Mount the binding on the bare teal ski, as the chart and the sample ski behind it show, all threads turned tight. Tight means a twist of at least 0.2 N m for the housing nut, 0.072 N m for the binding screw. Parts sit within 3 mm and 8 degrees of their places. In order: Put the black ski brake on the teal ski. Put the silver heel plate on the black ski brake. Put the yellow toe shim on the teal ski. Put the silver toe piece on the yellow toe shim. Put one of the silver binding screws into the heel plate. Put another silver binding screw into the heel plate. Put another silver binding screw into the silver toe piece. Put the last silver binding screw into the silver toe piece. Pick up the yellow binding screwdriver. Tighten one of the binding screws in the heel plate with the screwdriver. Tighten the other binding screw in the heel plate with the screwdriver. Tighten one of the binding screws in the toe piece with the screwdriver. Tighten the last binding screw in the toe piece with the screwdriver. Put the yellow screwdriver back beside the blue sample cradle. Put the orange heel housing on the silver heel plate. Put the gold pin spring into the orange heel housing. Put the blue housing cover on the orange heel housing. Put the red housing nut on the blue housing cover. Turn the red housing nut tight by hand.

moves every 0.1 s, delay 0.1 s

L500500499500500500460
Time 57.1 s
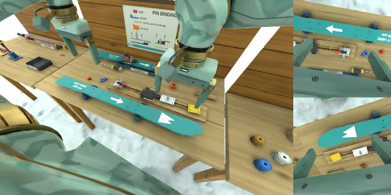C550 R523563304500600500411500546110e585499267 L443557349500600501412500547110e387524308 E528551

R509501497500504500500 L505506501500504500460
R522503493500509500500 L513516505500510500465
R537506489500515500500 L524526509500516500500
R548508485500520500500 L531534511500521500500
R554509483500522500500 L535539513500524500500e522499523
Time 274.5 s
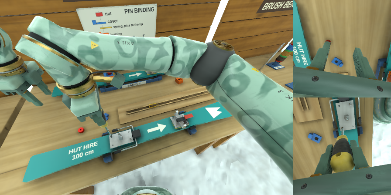C548 R466575296502600501513501401033e535533304 L405579321500600500499500600046e368540259 E500549

R499495499499509502500
R499495500499477502500
R500497500499453501500
R500498500500444500500
R500499501500443500500
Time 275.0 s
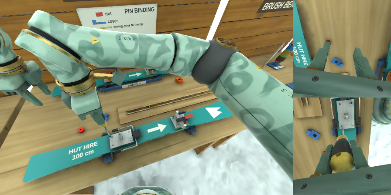C548 R465573296500600500563500422033e536529304 L405579321500600500499500600046e368540259 E500549

R499499501500442500500e501490499
R499499500500441501500
R500500499500441501500
R500499500500442500500
R499499500500442500500
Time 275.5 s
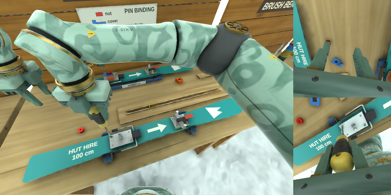C548 R465573296500600500598500522033e537523304 L405579321500600500499500600046e368540259 E500549

R499499499500442500500
R500499499500441500500e500492498
R500499499500441500500
R500499498500442500500
R500499498500442500500
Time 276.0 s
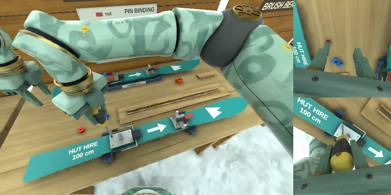C548 R464573296500600500523500597033e536517302 L405579321500600500499500600046e368541259 E500549

R500499499499442500500
R501500499499441500500e501496499
R501499499500441501500
R501499499500442501500
R501499499500442500500
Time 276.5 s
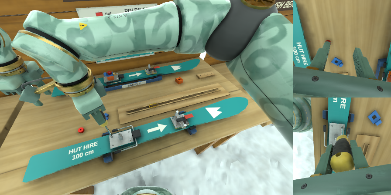C548 R465573296500600500416500554033e537514301 L405579321500600500499500600046e368540259 E500549

R501499499500441500500
R501500499500441500500
R502501500500446500500e501499500
R502500500500467499500
R501499499500488499500
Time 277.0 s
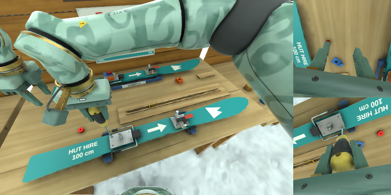C548 R465573295500600500404500472033e537511300 L405579320500600500499500600046e368540259 E500549

R500499499500498500500
hold
R500500500
hold
R500500500
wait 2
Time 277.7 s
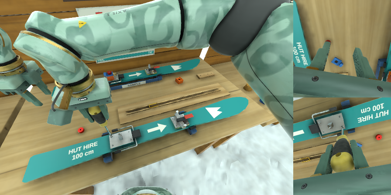C548 R465574296500600500404500471033e537512301 L405579321500600500499500600046e368540259 E500549

hold
R500498499
R501498498
R502500497500499500500
R501500497
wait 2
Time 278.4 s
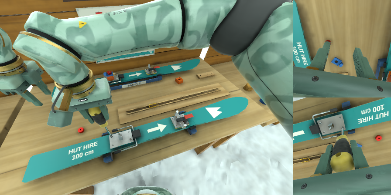C548 R465573295500600500404500470033e537511301 L405579321500600500499500600046e368540259 E500549

hold
hold
hold
R501499499
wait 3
R500503500
R500506500500504500500
R499504499501525500500
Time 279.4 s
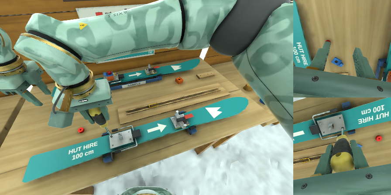C548 R465575295500600500404500473033e537512301 L405579321500600500499500600046e368540259 E500549

R498502499501547500500
R498502500500557500500
R498502501500559500500
R498502502500560500500e498509503
R498502502500560500500
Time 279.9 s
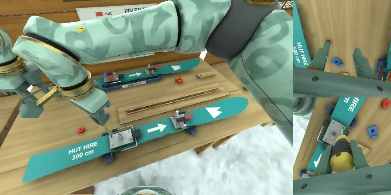C548 R464575295500600500426500567033e536515301 L405579321500600500499500600046e368540259 E500549

R499502502500560500500
R500502502500559500500
R500502502500559500500e499511503
R500502502500559499500
R501502502500559499500
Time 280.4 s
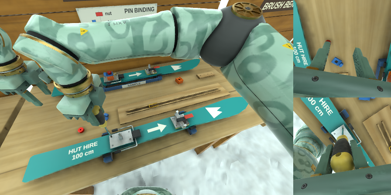C548 R463574296500600500539500592033e536518302 L405579320500600500499500600046e368540259 E500549

R502502502500560500500
R503502501500560500500e503514504
R503502501500558500500
R500499500500487500500
hold
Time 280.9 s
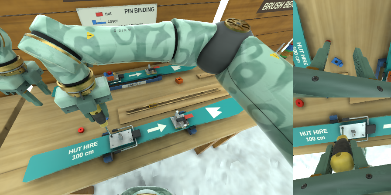C548 R464575297500600500576500565033e536522303 L405579321500600500499500600046e368540259 E500549

hold
hold
hold
R500499500500503500500
R500498500500506500500
R500497499501505500500
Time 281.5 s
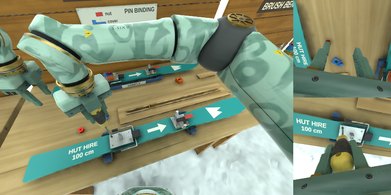C548 R464574297500600500578500563033e536521303 L405579321500600500499500600046e368540259 E500549

R501496499
R501495499
R500494500
R500495500
hold
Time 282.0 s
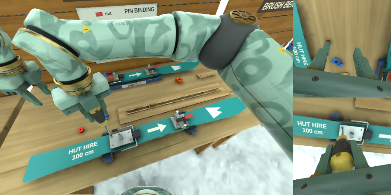C548 R464572297500600501579500562033e536520303 L405579321500600500499500600046e368540259 E500549

hold
hold
R501489499499494500500
R503478499499486500500
R505476498500477500500
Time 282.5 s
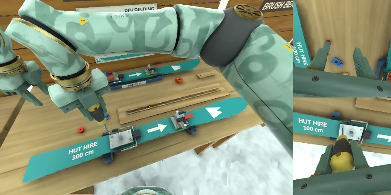C548 R465566297500600500569500573033e537516302 L405579321500600500499500600046e368540259 E500549

R507478497500468500500
R508481496500464500500
R508485496500463500500
R509491497500463500500
R509496497500463500500
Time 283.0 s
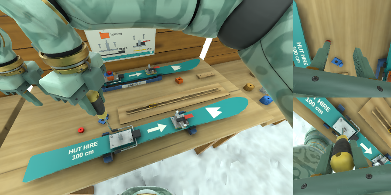C548 R469559296500600500514500599033e541508301 L405579321500600500499500600046e368540259 E500549

R509498496499462500500
R509499496499463500500
R509500497500463500500e509500502
R510500497500463500500
R510500497500463500500
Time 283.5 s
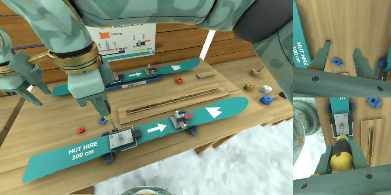C548 R474558294500600500445500584033e546506301 L405579320500600500499500600046e368540259 E500549

R510499497500463500500
R510499496500463500500
R510499497500463500500
R510500498499463500500
R511503498499463499500
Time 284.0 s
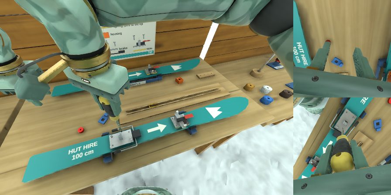C548 R480559292500600499402500520033e551504301 L405579320500600500499500600046e368540259 E500549

R511509498500463500500
R510514498500463500500
R510517499500465500500
R509518499500468500500
R507517499500478500500
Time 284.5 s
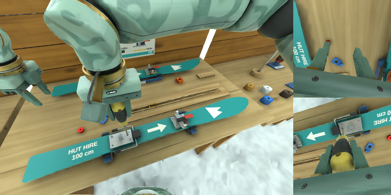C548 R485566292500600500408500461033e556506303 L405579320500600500499500600046e368540259 E500549

R504515499500488500500
R501509499500494500500
hold
hold
hold
R501502499
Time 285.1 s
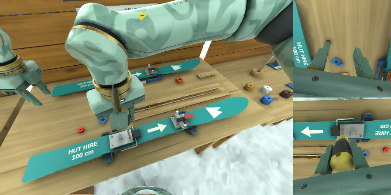C548 R485571292500600500413500450033e557508304 L405579320500600500499500600046e368540259 E500549

R501504500
R501503500
hold
hold
hold
R500503499
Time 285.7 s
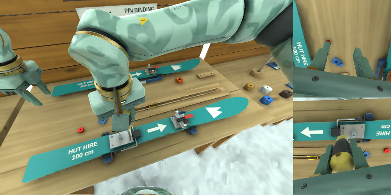C548 R486572292500600500413500450033e557509304 L405579320500600500499500600046e368540259 E500549

R499506499500504500500e499508503
R498504499500525500500
R498503499500547500500
R498503499500557500500
R498502500500559500500
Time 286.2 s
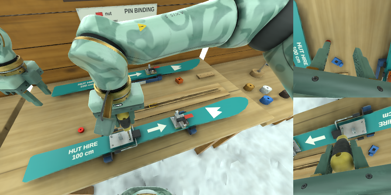C548 R485574292500600500400500496033e556513305 L405579321500600500499500600046e368540259 E500549

R498502501500559500500e498511503
R498502501500559500500
R498502502500560500500
R498502502500559500500e498512503
R499502502500559500500
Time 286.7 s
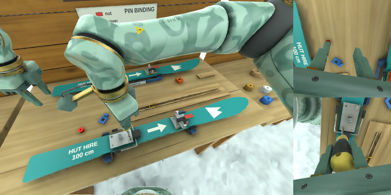C548 R483574293500600500463500593033e554518306 L405579321500600500499500600046e368540259 E500549

R500502502500559500500
R501502502500559500500e499515503
R501502502500560500500
R502502502500559500500
R502502502500559500500
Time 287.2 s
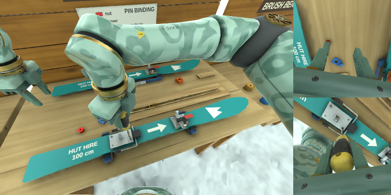C548 R483574294500600500559500581033e555524308 L405579321500600500499500600046e368540259 E500549

R503502501500559500500e501519503
R503502500500559500500
R503502500499559500500
R503502499499559500500
R503502498500559500500
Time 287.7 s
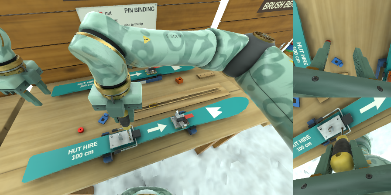C548 R485573294500600500596500471033e555532309 L405578320500600500499500600046e368540259 E500549

R502502497500559500500e498521500
R502502497499559500500
R502502497499555501500e500512500
R501498498499535501500
R500495499499508500500
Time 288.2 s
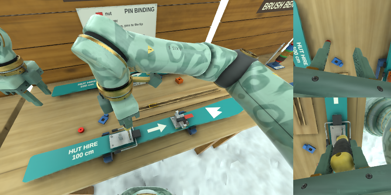C548 R486573293500600501531501405033e554538309 L405579320500600500499500600046e368540259 E500549

R499495500499477500500
R499497502500453501500
R499499502500444501500
R498499501500442500500
R497499501500442500500
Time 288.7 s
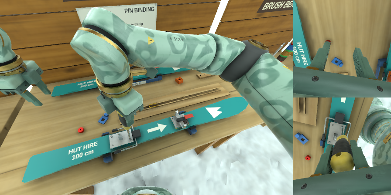C548 R485572294500600500590500456033e555530309 L405579320500600500499500600046e368540259 E500549

R497499500500442500500e501488499
R498499500500441501500
R498499499500441501500
R498499498500442500500
R498499498500442500500
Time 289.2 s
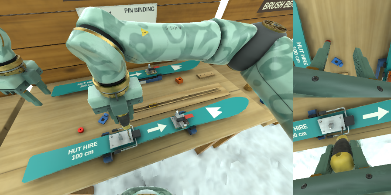C548 R484572294500600500585500553033e555522307 L405579320500600500499500600046e368540259 E500549

R499499497500441501500
R500499497499441501500e500492498
R500499497500442500500
R500499497500442500500
R501499497500442500500
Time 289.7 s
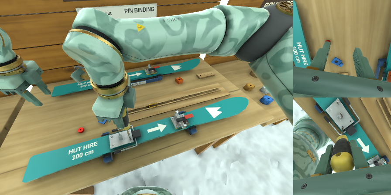C548 R483572293500600500490500599033e554516306 L405579321500600500499500600046e368540259 E500549

R502499498500441500500
R502499498499441500500e502493498
R502499498499442500500
R503500498500442500500
R504500499500442500500
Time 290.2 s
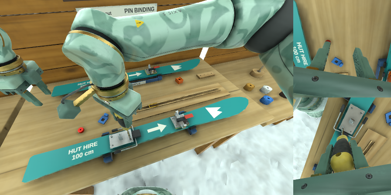C548 R484572292500600500406500534033e556511304 L405579320500600500499500600046e368540259 E500549

R503500500500442500500
R503500501500445500500
R502500500500466500500
hold
R500499499500498500500
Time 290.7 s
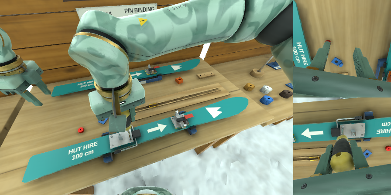C548 R486573292500600500413500451033e557509304 L405579320500600500499500600046e368540259 E500549

hold
hold
R500503499
R500506499500504500500e499508503
R499504499500525500500
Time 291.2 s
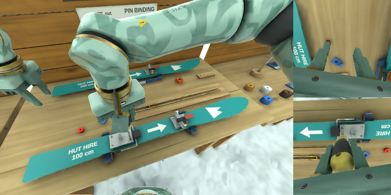C548 R485574292500600500412500453033e556510304 L405579321500600500499500600046e368540259 E500549

R498502499500547500500
R497502500500557500500
R497502500500559500500
R497502501500559500500
R497502501500559500500e499513504
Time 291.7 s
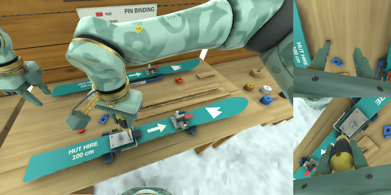C548 R484574292501600500419501559033e555513305 L405579321500600500499500600046e368540259 E500549

R498502502500559501500
R498502502500559501500
R499502503500559500500
R499502503501559500500
R500502503501560500500e502516504
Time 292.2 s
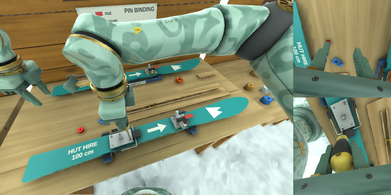C548 R483574293501600500517500598033e554518307 L405578320500600500499500600046e368540259 E500549

R501502503501560500500
R502502503500560501500
R502502502500560501500
R502502501501559500500
R502502500501559500500
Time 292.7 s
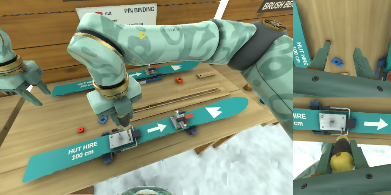C548 R484574295501600500596499527033e555525308 L405579320500600500499500600046e368540259 E500549

R503502500500560500500e500518502
R503502500500559500500
R503502499500559500500
R503502498500559500500
R502502497500560500500e499523501
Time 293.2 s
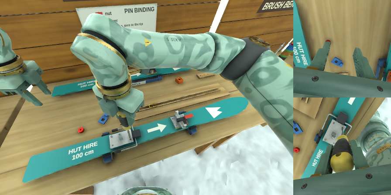C548 R486574294500600500566500425033e555533309 L405579321500600500499500600046e368540259 E500549

R501502497500556500500
R500498498500534501500
R500495499499508501500
R499495501499478501500
R499498502500453501500
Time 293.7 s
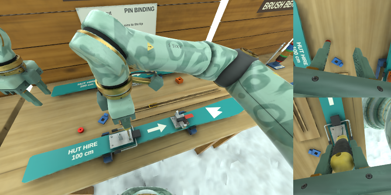C548 R485572294500600500554500416033e554536309 L405579320500600500499500600046e368540259 E500549

R499499502500443501500
R498499501500442500500
R498499501500442500500e501486499
R497499500500442501500
R498499499500442501500
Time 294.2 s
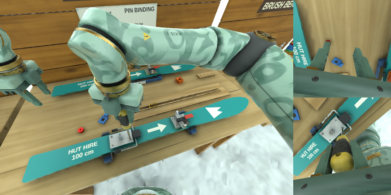C548 R484572294500600500599500511033e555528308 L405579320500600500499500600046e368540259 E500549

R498499499500442500500
R498499498500442500500
R498499498500441501500e499490498
R498499497500441501500
R499499497500442500500
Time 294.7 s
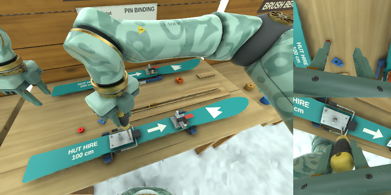C548 R483572293500600500533500594033e554520307 L405578320500600500499500600046e368540259 E500549

R500499497500442500500
R501499497500442500500
R502499497499442500500
R502499497499442500500e501494498
R502499497500442501500
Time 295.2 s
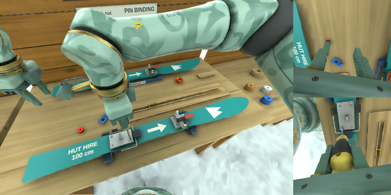C548 R484572292500600500438500579033e555514305 L405579320500600500499500600046e368540259 E500549

R503499497500442500500
R503499498500441500500
R503500499500442500500
R504500500500442500500
R503500501500446500500
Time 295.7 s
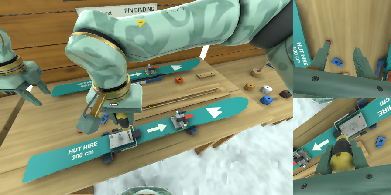C548 R485572292500600500405500469033e556510304 L405579320500600500499500600046e368540259 E500549

R502500500500466500500
R501500500500488500500
hold
hold
R500503499500500500500
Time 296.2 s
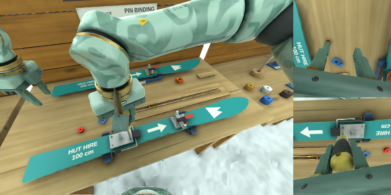C548 R486573292500600500413500451033e557509304 L405579320500600500499500600046e368540259 E500549

R500505498500504500500e499508503
R499504498500525500500
R498502499500547500500
R497502499500556500500
R497502500500559500500
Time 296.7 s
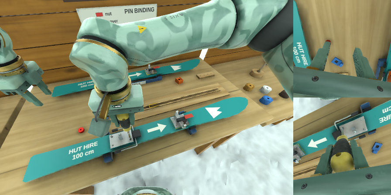C548 R485574292500600500400500507033e556513305 L405579321500600500499500600046e368540259 E500549

R497502501500559500500
R497502501500559500500
R497502502500560500500e499514504
R498502502500560500500
R499502503500559501500
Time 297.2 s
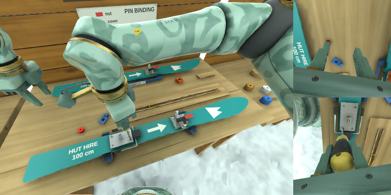C548 R483574293501600500463500593033e554517306 L405579321500600500499500600046e368540259 E500549

R500502503500559501500
R500502503500559500500
R500502503500560500500e500515503
R501502502501560500500
R502502502501559500500
